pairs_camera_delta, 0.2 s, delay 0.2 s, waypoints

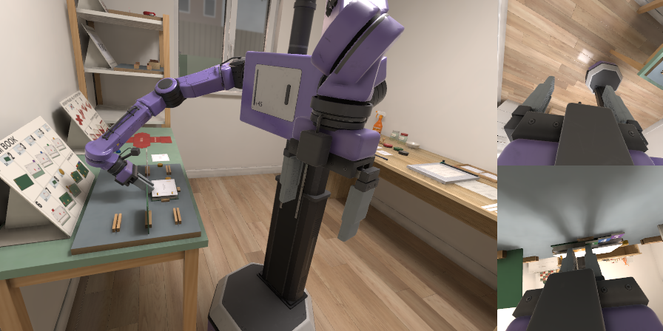R -378 83 963, 61 59 53, -35 -39 85, 21. L 94 62 356, -10 92 38, -62 -36 70, 94. Base. Camera 1294, 10 -92 -38

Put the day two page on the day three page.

R: position x=+0 y=+1 z=+1 grip=+10 | L: position x=+0 y=+0 z=+0 | base forward=+0 left=+0 turn_left=+0.0
